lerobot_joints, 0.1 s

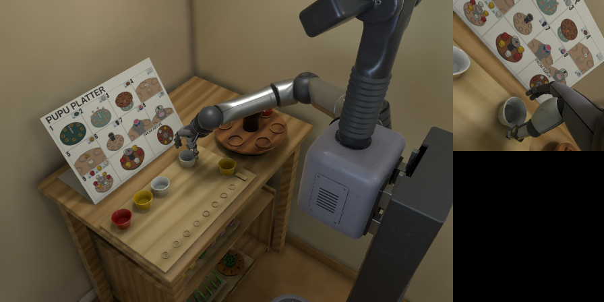R joints 70 38 92 92 38 64 -108, 578 -84 67, 0 0 -100, 100 -9 0, 68, tips 13 -1 104, 20 79 106, 5 79 105, -9 34 55. Torso joints 810. Base. Camera -109 624 975, 44 -59 -68, -80 -60 0
{"j1.pos": 70.2, "j2.pos": 37.9, "j3.pos": 91.6, "j4.pos": 92.3, "j5.pos": 38.3, "j6.pos": 64.5, "j7.pos": -108.3, "grip.pos": 84, "thumb_x.pos": 12.5, "thumb_y.pos": -1.4, "thumb_z.pos": 104.5, "index_x.pos": 20.0, "index_y.pos": 79.2, "index_z.pos": 105.6, "middle_x.pos": 5.4, "middle_y.pos": 79.4, "middle_z.pos": 105.2, "ring_x.pos": -8.8, "ring_y.pos": 34.0, "ring_z.pos": 55.4, "t1.pos": 809.5, "forward.pos": 0.0, "left.pos": 0.0, "turn_left.pos": 0.0}

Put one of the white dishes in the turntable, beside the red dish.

{"j1.pos": 69.8, "j2.pos": 37.8, "j3.pos": 91.4, "j4.pos": 91.9, "j5.pos": 37.9, "j6.pos": 64.0, "j7.pos": -108.1, "grip.pos": 82, "thumb_x.pos": 12.5, "thumb_y.pos": 1.1, "thumb_z.pos": 104.5, "index_x.pos": 20.0, "index_y.pos": 77.3, "index_z.pos": 105.6, "middle_x.pos": 5.4, "middle_y.pos": 76.9, "middle_z.pos": 105.2, "ring_x.pos": -8.8, "ring_y.pos": 34.0, "ring_z.pos": 55.4, "t1.pos": 809.5, "forward.pos": -0.1, "left.pos": 0.0, "turn_left.pos": 0.0}
